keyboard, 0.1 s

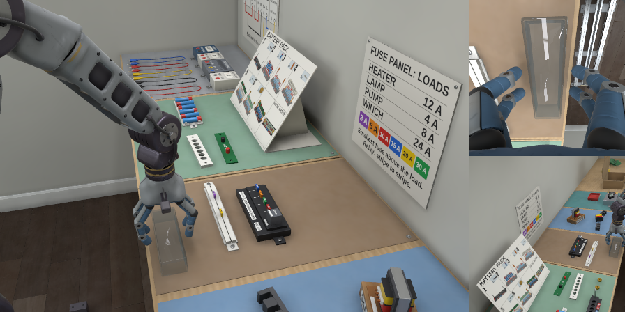R -152 629 723, 0 100 0, -96 0 -26, 72, tips 19 -44 147, 18 44 147, -18 44 146, -18 -44 146. Base. Camera 681, 0 52 85, 100 1 0

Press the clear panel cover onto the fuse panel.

> f7 x7 thumb 0 3 -5 index 0 -3 -5 middle 0 -3 -5 ring 0 3 -5
